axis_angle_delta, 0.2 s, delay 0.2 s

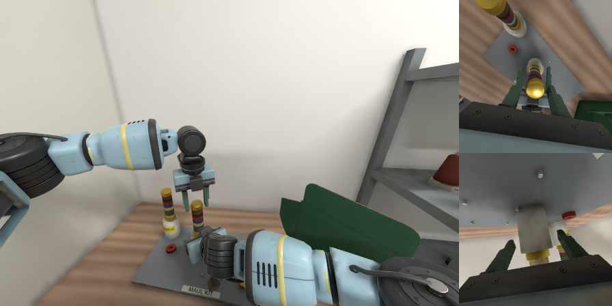R 527 270 69, 51 64 -57, -78 63 0, 85. L 528 271 207, 1 0 -100, 70 -72 1, 48. Base. Camera 196 34 523, 88 34 -34, 36 -93 0

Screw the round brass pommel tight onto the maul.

right position: 0.0 0.0 0.0; rotation: -0.37 0.88 -0.30 0.2; gripper: 2.5
left position: 0.0 0.0 0.0; rotation: -0.01 0.01 1.00 51.5
base: 0.0 0.0 0.0
